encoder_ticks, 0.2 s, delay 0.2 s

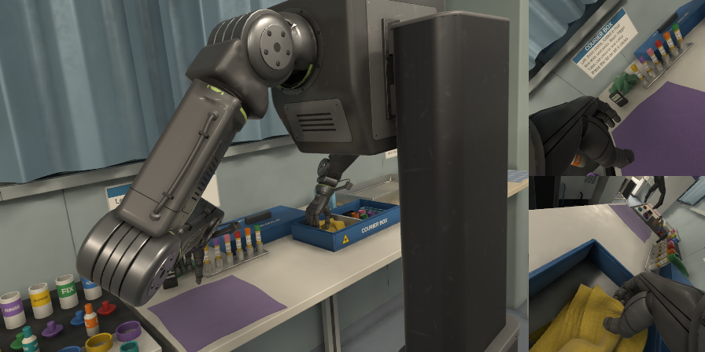R joints 57 41 -100 37 135 -58 -113, 498 -374 36, 0 -15 -99, 4 99 -15, 22, tips 13 22 104, 17 57 105, 3 57 105, -10 57 102, -23 59 92. L joints 2 44 -44 118 -5 -57 57, 416 168 104, 14 -1 -99, -98 10 -14, 45, tips 12 -11 105, 18 -68 105, 3 -69 105, -10 -69 102, -24 -70 92. Torso joints 882. Base. Camera -352 564 473, 76 -63 -19, -65 -75 -10
2700,2518,911,2471,3582,1389,760,22,13,22,104,17,57,105,3,57,105,-10,57,102,-23,59,92,2074,2547,1542,3395,1990,1399,2697,45,12,-11,105,18,-68,105,3,-69,105,-10,-69,102,-24,-70,92,882,0,0,2048

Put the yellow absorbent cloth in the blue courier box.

2716,2578,949,2523,3606,1330,745,26,13,20,104,17,59,105,3,59,105,-10,59,102,-23,60,92,2074,2547,1542,3395,1991,1399,2697,46,12,-10,105,18,-68,105,3,-69,105,-10,-69,102,-24,-70,92,882,0,0,2048
